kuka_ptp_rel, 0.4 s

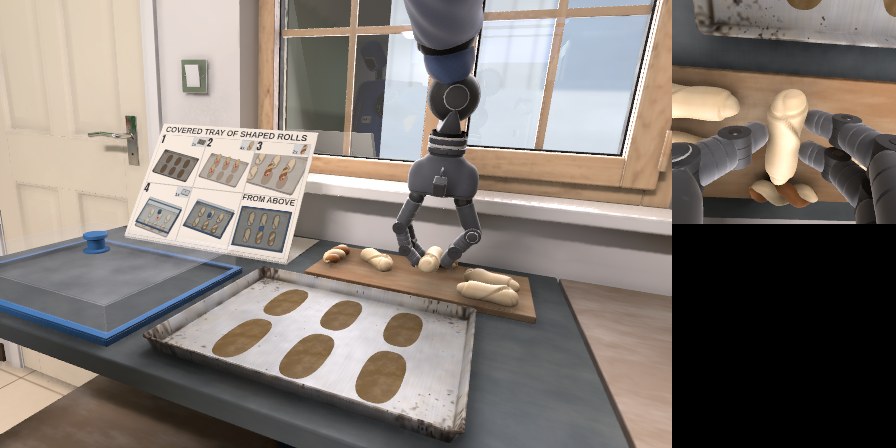R joints 37 102 -52 69 -73 14 13, 407 -1085 73, 11 -6 -99, 63 77 2, 28, tips 0 -25 176, 15 26 178, -15 24 177. Torso joints 606. Base. Camera -160 -711 281, 92 -31 -24, -31 -95 5

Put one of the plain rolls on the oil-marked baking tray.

PTP_REL {A1 7.33, A2 12.08, A3 -12.25, A4 20.26, A5 12.46, A6 -4.44, A7 10.39}
GRIP(12.8)
SET_base({forward 0.1, left 0.0, turn_left 0.07})
